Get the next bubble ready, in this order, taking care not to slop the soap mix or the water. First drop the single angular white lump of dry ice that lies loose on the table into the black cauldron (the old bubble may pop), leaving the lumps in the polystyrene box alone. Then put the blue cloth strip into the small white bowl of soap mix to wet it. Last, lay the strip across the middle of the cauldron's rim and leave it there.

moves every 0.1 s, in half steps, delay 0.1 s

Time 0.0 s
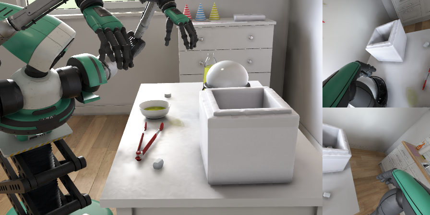C520 R471538459500600500568500426096t515488623i521606624m504606625r487607622l472604602e383534459 L516549565499600500432500574096t515512623i521394624m504394625r487393622l472396602e467558635

hold
R500502500
Re497496496 L500502500e499498504
R500502500e493488495 Le498492509
R500500500e489480494 L500500500e494484513
Re486476492 Le491478518
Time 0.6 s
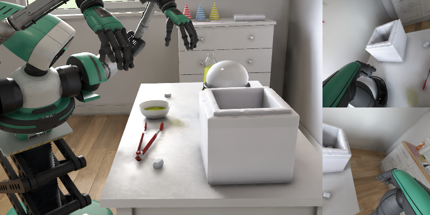C520 R471539459500600500568500426096t515488623i521606624m504606625r487607622l472604602e382533459 L516550565499600500432500574096t515512623i521394624m504394625r487393622l472396602e467558636

Re484472493 Le486470521
Re484470493 Le482464524
R498504500e485470495 Le478458524
Re483468497 Le478456522
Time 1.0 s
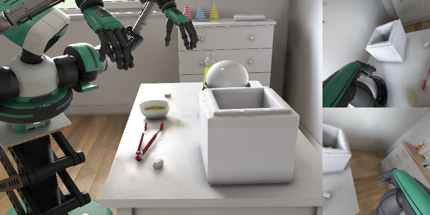C520 R471539459500600500568500426096t515488623i521606624m504606625r487607622l472604602e379527458 L516549565499600500432500574096t515512623i521394624m504394625r487393622l472396602e464552640

Re486470498 L500500500e479458520
R500500498e488472500 Le481460519
R500498500e490476500 L500498500e485464517
Re492480499 Le488472512
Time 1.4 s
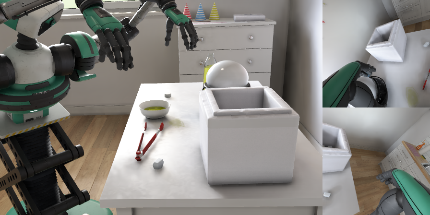C520 R471539459500600500567500426096t515488623i521606624m504606625r487607622l472604602e376520457 L516549565499600500432500574096t515512623i521394624m504394625r487393622l472396602e460543644

R498498500 L500498502
Re496494501 Le495490505
hold
hold
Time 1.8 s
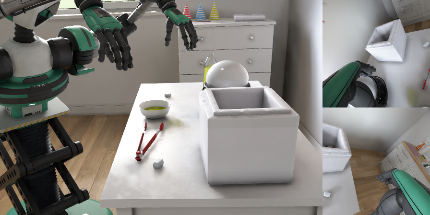C520 R470539459500600500567500426096t515488623i521606624m504606625r487607622l472604602e375518457 L516550565499600500432500574096t515512623i521394624m504394625r487393622l472396602e458539646

hold
hold
hold
R500498502
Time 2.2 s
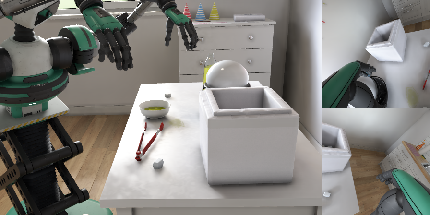C520 R471539459500600500567500426096t515488623i521606624m504606625r487607622l472604602e375517457 L516549565499600500432500574096t515512623i521394624m504394625r487393622l472396602e458538646

L498498500i501500500r500508501l500501501
Li502500500m501500500r500538496l502520507
Lm502500500r502563471l505552499
Li502500500r502555450l507563472
